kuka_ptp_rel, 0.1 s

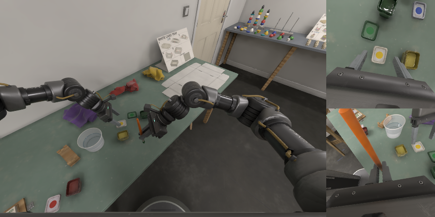R joints 68 16 -76 106 -59 -1 67, 408 95 151, -20 71 -68, 96 26 0, 10. L joints 86 45 -109 91 -46 8 -115, 572 268 55, 13 -40 -91, -95 -32 1, 74. Torso joints 767. Base. Head 0 48. Camera 128 0 641, 67 0 -74, 0 -100 0

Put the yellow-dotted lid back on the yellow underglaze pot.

R: PTP_REL {A1 -0.01, A2 0.03, A3 0.01, A4 0.07, A5 0.00, A6 -0.03, A7 0.03}
R: GRIP(0.2)
L: PTP_REL {A1 -1.07, A2 -0.56, A3 -0.09, A4 -0.85, A5 0.92, A6 -0.42, A7 -0.50}
